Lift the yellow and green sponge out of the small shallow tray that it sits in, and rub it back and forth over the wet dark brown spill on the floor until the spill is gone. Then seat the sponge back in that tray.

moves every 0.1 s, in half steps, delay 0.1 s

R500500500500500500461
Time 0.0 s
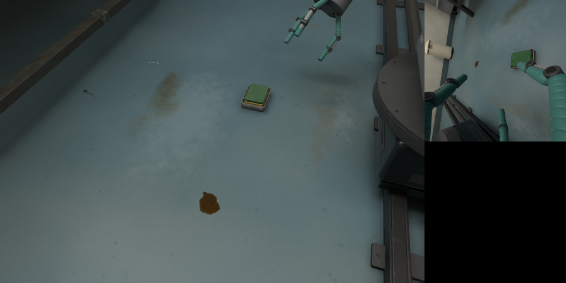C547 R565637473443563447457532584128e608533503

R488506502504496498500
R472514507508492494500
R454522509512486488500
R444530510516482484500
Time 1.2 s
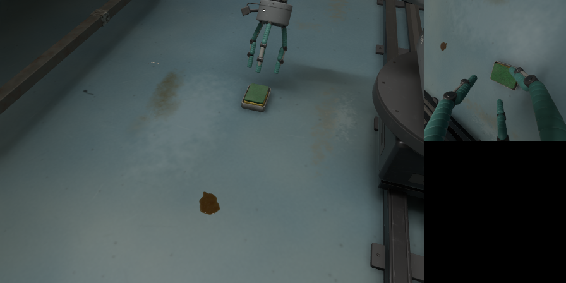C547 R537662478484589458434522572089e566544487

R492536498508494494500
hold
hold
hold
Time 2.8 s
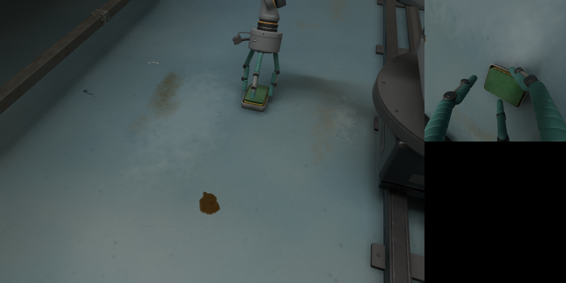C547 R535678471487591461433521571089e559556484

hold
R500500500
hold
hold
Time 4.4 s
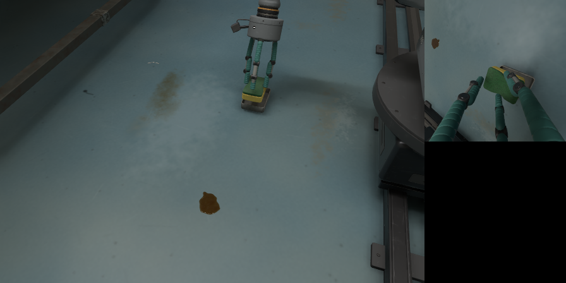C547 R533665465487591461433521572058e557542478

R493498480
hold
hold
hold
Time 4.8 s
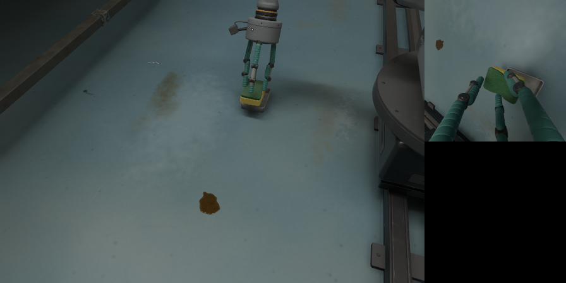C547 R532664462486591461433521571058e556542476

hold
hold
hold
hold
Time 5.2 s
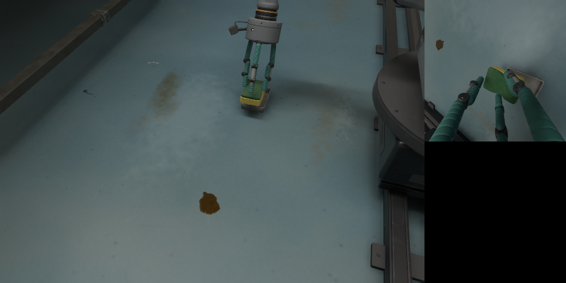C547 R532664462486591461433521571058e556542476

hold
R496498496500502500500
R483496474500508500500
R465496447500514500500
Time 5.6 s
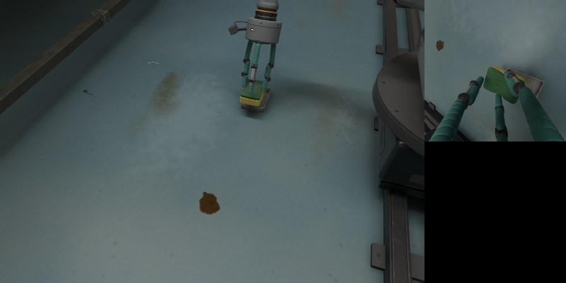C547 R531664461486591461434521573058e556542476

R452496425500520500500
R444494410500524500500
R441494406498526502500
R439494406498526502500
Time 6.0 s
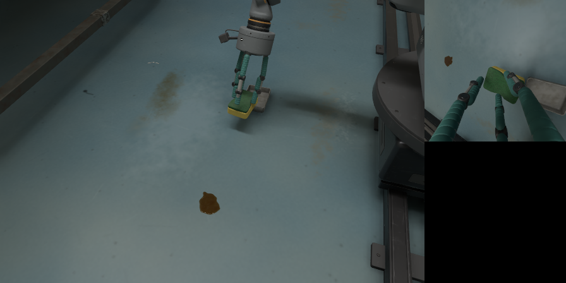C547 R520663444480591464447521582058e548539464

R439496406498528502500
R439498404498528502500
R441502406500526500500
R439506406500526500500
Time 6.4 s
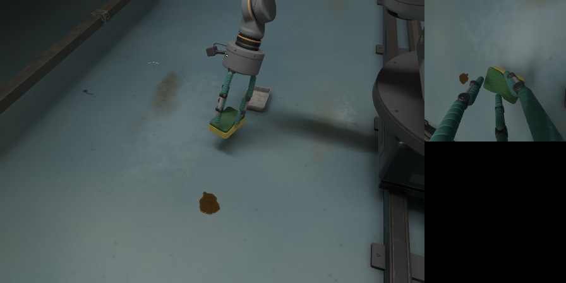C547 R505663421472591469467521592058e536538439

R439512404498526502500
R440518408498526502500
R440524410500528502500
R442528410500528502500
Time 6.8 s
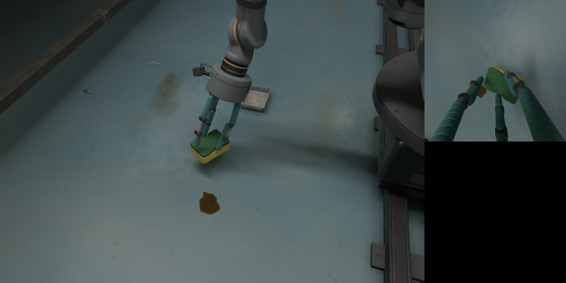C547 R492667401466590474486522597058e529542417

R450530421500524502500
R460526439500518502500
R477514465500510502500
R490504488500504502500
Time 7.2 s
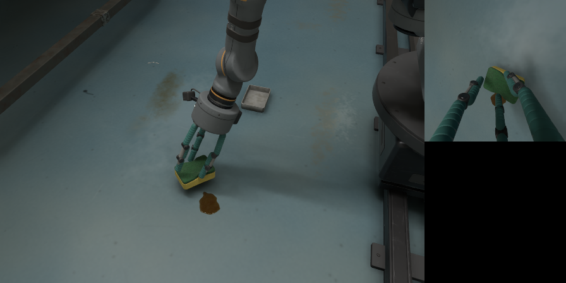C547 R484672388462590479498522598058e527548403

hold
R500500500
hold
hold
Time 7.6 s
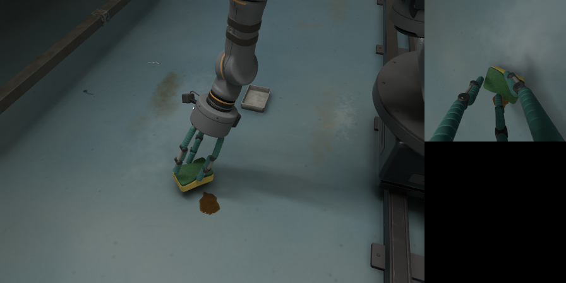C547 R484672387462590480499522598058e526549401

hold
R504516492
R510530484
R513532480
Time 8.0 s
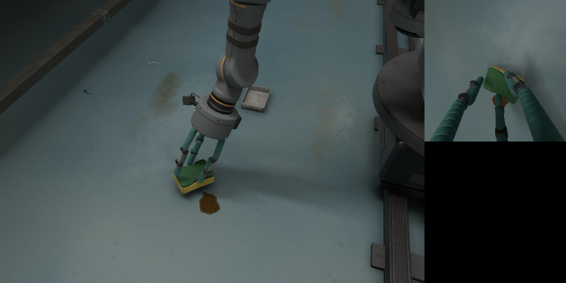C547 R485676386462590479499522598058e526552400

R512526482
R512522482
R515516480
R521512467
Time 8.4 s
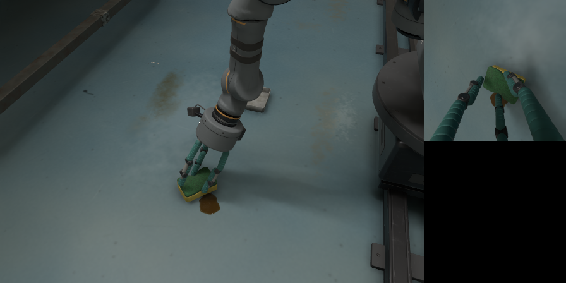C547 R487680382461590480499522598058e526556396

R529508449
R542504425
R550504409
R546504417
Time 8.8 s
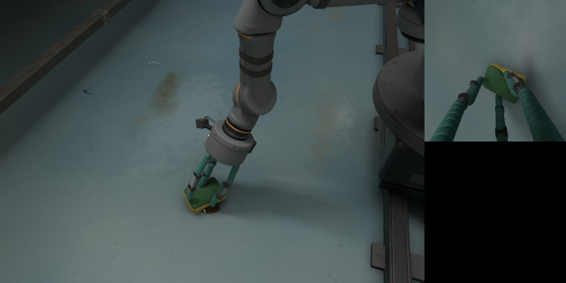C547 R495680368461590480499521598058e527555382

R532504441
R506504484
R483504526
R464504563
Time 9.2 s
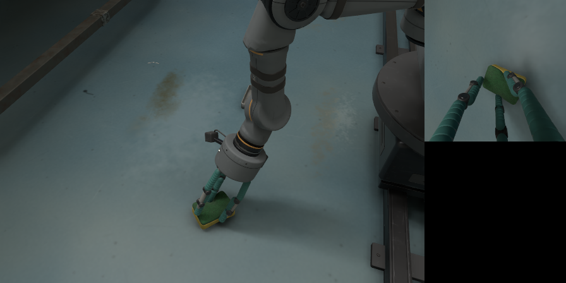C547 R496681364461590480499521598058e528555378

R452502585
R454500581
R466500557
R490502512
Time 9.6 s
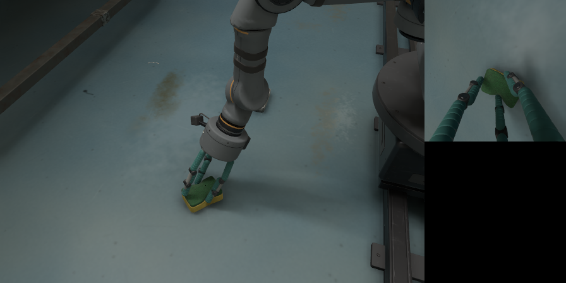C547 R488681379462590479499522598058e526556393

R513502470
R534500433
R546502413
R544504419
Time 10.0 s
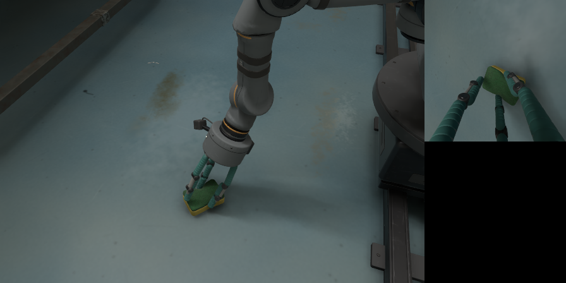C547 R492680370461590480499522598058e527556387

R532502443
R508502486
R485502528
R466502567
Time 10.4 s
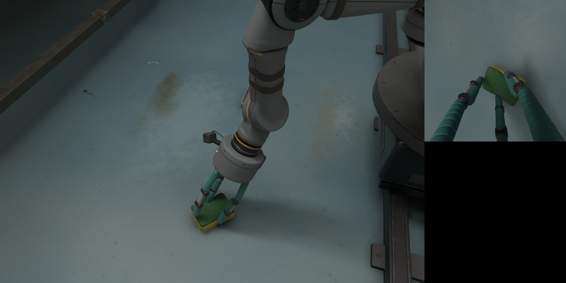C547 R496681364461590480499521598058e528555378

R454502589
R456502587
R462498575
R468482559
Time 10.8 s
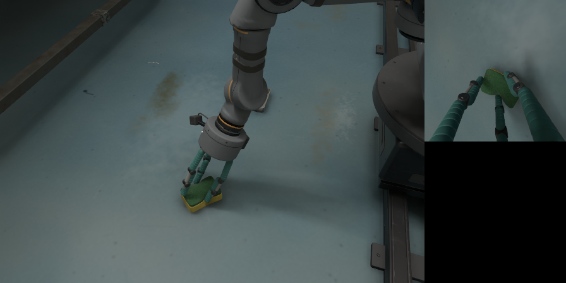C547 R488681379462590479499522598058e526556392

R475466547
R475456541
R477458539
R485474526
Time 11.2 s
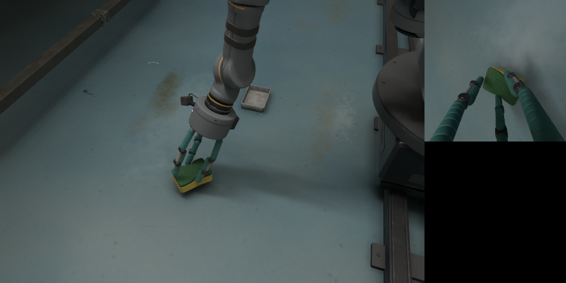C547 R482672390462590480499522598058e526549403

R496492510
hold
hold
hold
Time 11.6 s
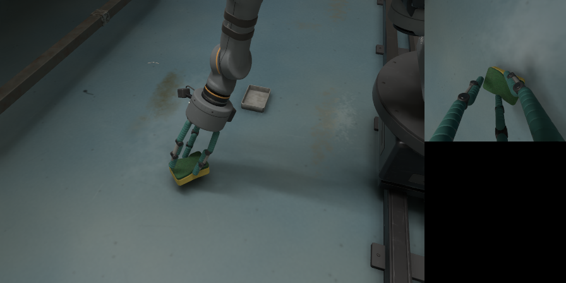C547 R481671391462590479499522598058e526549405

hold
hold
hold
hold
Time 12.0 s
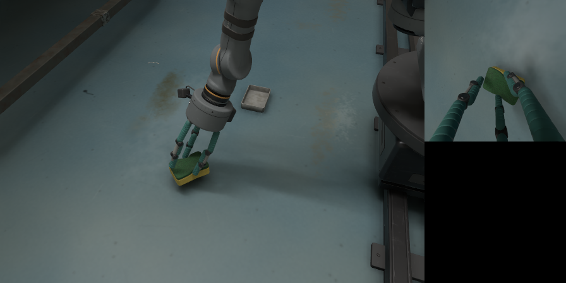C547 R481671391462590480499522598058e526549405

hold
hold
hold
hold
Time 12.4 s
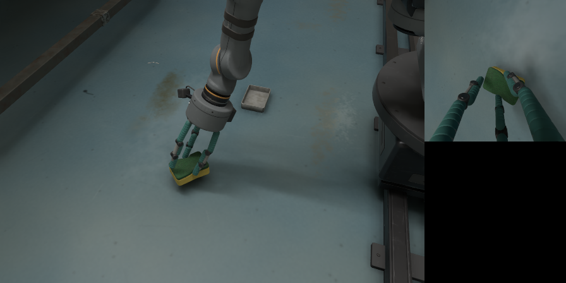C547 R481671391462590480499522598058e526549405

hold
hold
R515490522500494500500
R533480549500486500500
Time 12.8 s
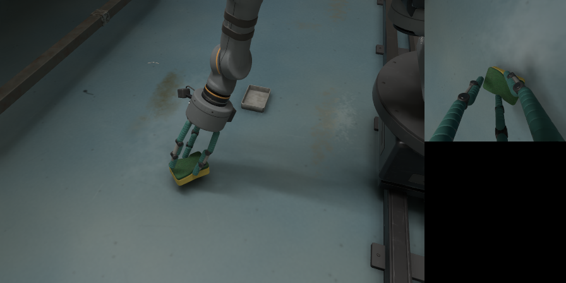C547 R481671391462590479498522598058e526549405

R546474571500480500500
R556476584500474498500
R558476590500474498500
R562480590500474498500
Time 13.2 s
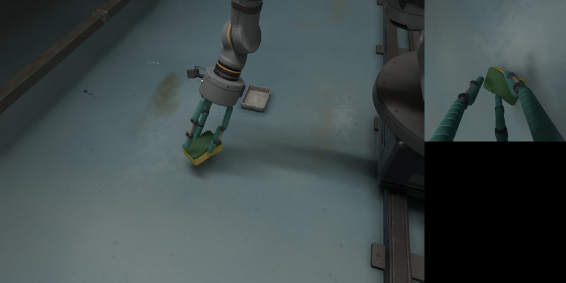C547 R492666408466590474483521596058e529543420

R562486590500474498500
R562492592500474500500
R564496592500474500500
R564498590500474498500
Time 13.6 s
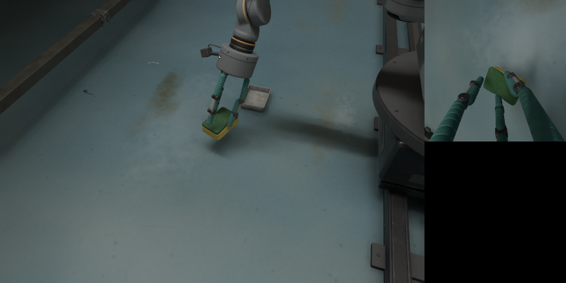C547 R505663427471590468464521591058e536539442

R562500592500474498500
R562504592500474498500
R564506592500474498500
R564508590500474498500
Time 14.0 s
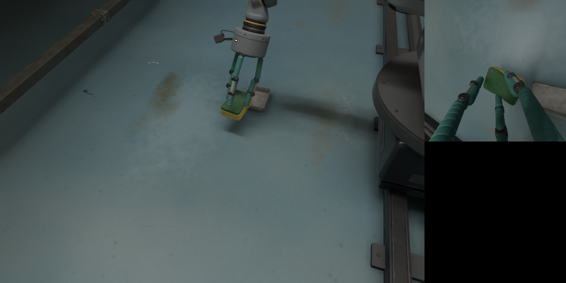C547 R520663449480590462445521581058e548540466

R562510590500474500500
R558512584502476500500
R548512569502484498500
R535510551502492498500
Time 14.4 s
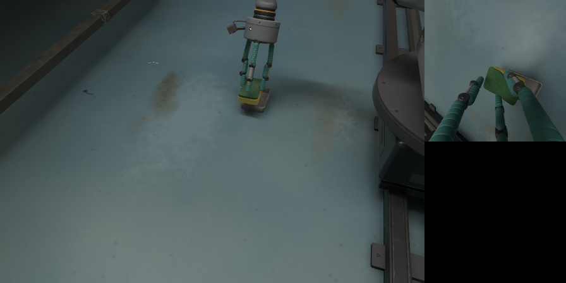C547 R532665467486590460433521571058e558544479

R517506526
R506500510500500500500
hold
hold
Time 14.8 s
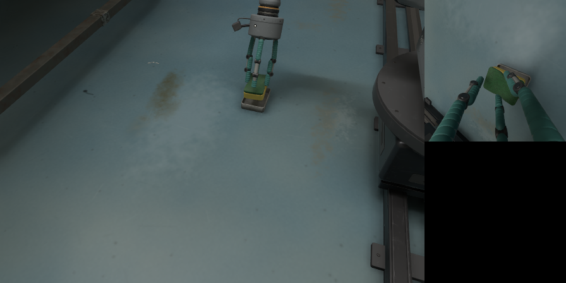C547 R535666471487590459432522570058e560545482

hold
hold
hold
hold
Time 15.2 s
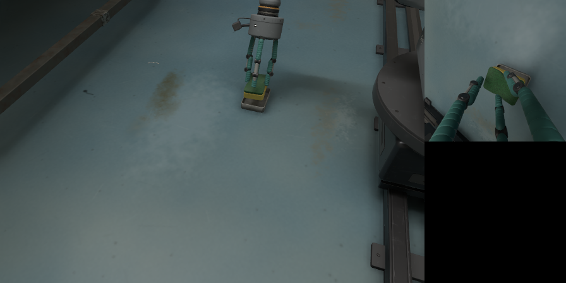C547 R535666471487591460432521570058e560545482

hold
hold
hold
hold
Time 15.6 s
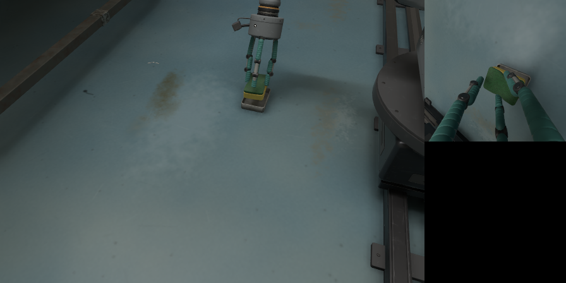C547 R535666471487591460432521570058e560545482

hold
hold
hold
hold
